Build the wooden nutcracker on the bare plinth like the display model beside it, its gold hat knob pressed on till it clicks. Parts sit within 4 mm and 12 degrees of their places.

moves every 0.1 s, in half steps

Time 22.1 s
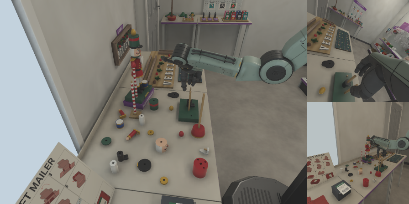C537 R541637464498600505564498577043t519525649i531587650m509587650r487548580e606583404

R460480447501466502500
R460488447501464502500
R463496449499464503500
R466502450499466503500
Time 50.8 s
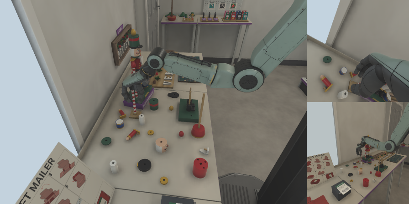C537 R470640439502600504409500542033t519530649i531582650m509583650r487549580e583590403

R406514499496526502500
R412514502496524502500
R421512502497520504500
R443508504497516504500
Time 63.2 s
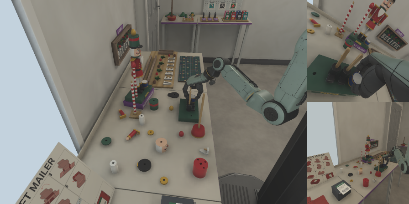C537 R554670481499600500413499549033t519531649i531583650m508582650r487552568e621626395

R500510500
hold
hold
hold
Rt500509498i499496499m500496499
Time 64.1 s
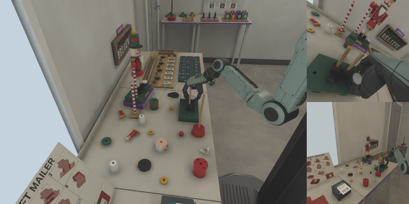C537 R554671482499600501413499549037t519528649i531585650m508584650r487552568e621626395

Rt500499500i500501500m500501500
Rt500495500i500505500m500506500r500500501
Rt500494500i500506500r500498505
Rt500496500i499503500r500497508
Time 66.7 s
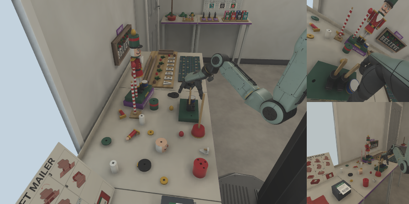C537 R550663480499600501413499549083t519487647i520625648m508553591r487548579e620626396

Rm500500499
R500490500498500501500t500503501i500491502
R502476499t500507501i500487502
R499456494496502502500t500510501i500487501
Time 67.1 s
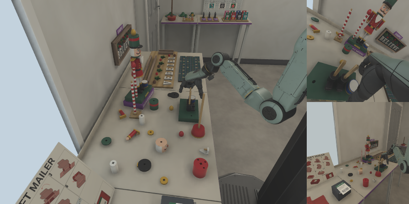C537 R550661480498600500413499549075t519490648i520617650m508553590r487548579e620626397

R497436481495504503500t500510500i500489500
R491426464495510503500t500510500i500490500
R487432443494514501500t500510500i500490495
R481452428494520501500t500510500i500490489
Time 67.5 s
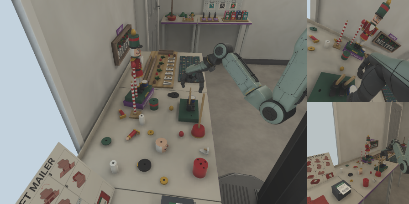C537 R548646472496600496417499555054t519504649i520601649m508553590r487548579e620626396

R473476421496526502500t500509496i501491485
R462496423496528502500t501510489i502492486
R451514431496528502500t502510484i502496492
R443524438496528502500t502509485i501497497
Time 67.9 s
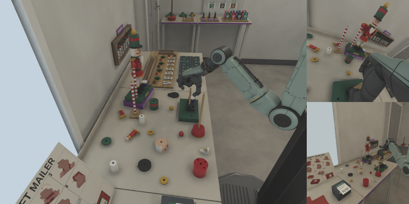C537 R540644456494600495430499571034t521518638i522589631m508553590r487548579e625626389

R435532440496526505500
R426538440493526508500t500501499i500500499
R423542442491524509500t499502500i500497499m500500499r500500499
R420546446492522511500t500500499i500499500m500499500r500500501
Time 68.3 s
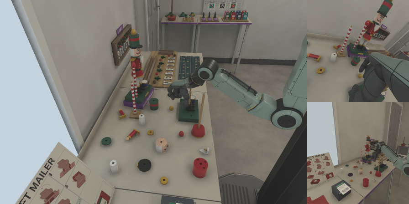C537 R524652443489599493446500584028t521523631i522588630m508553589r487548579e624626390

R419550448493522513500t500501500i500499500m500499500r500500501
R423554451492520514500t501504499i501496499m500500498r500500498
R425560454493518515500t501501499i500501500m500501500r500500499
R429566457493518515500r500500501
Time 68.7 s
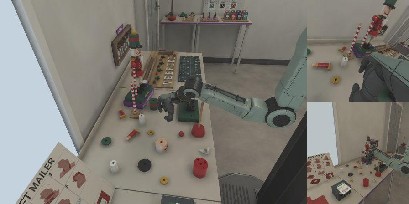C537 R506665432478597491459500591024t522526629i523585630m508552588r487548578e617626392

R440566465492516518500
R451566472492516518500r500500501
R466554484494512515500
R480538493496508509500
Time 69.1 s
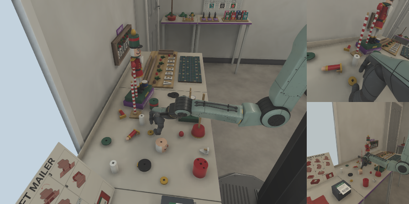C537 R494678425466594489470500595026t522525629i522588630m508553589r487548580e612625392

R492520498
R497506499499502503500
hold
hold
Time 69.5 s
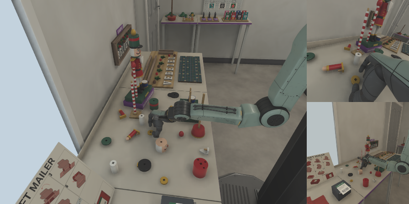C537 R493681425464593489472500596026t522525629i522588630m508553589r487548580e611625392

R498506501
R496512500500502500500
R493514499
R493518499
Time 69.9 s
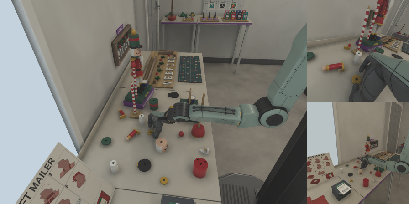C537 R492683425464593489473500596026t522525629i522588630m508553589r487548580e610625392

R495516498
R496512497
R497506499
hold
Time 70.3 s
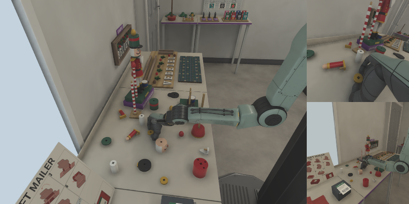C537 R491686425464593489473500596026t522525629i522588630m508553589r487548580e609625392

R500500500
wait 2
Rt500504500i500497500
Rt500505500i501495500
hold
Rt500503500i501495500
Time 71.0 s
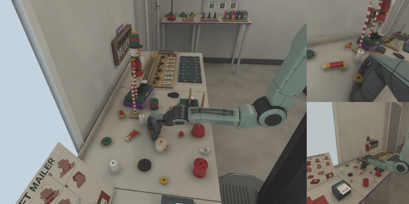C537 R491686425464593489473500596020t522529629i523583630m508553589r487548580e609625392

Ri500495500
Rt500502500i500495501
Rt500502500i500495501
Rt500501499i500498499r500500499
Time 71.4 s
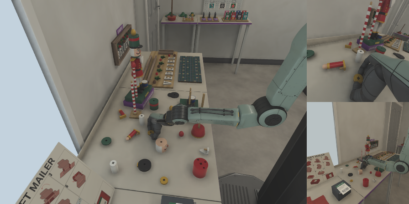C537 R491686425464593489473500596016t522531629i523578631m508553589r487548580e609625392

Rt500507497i501494496m500500497r500500497
Rt501512495i502489494m500500496r500500496
R500496500t501510496i502490495m500500496r500500496
R500486500t501510496i502489496m500500496r500500496
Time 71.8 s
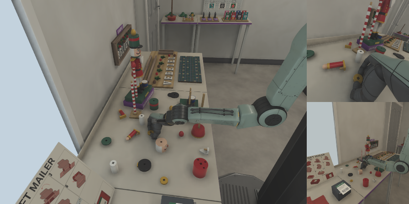C537 R491685425464593489473500596014t523532629i523578630m508553586r487548576e609625392

R500478500t500506498i501493498m500500496r500500497
R500474500m500500496r500500497
R505472504m500500496r500501497
R512466514502504499500m500500496r500501497
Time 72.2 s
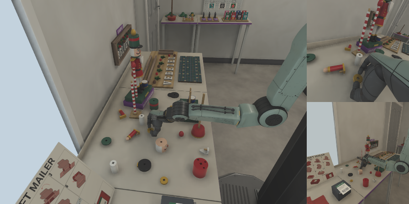C537 R491680425464593489473500596014t523532629i523578631m508553580r487549572e610625392

R525456525
R535442535500504500500t500507497i501492497m500501497r500501497
R538430545500504500500
R539422550500504500500t500508496i502491496r500501498
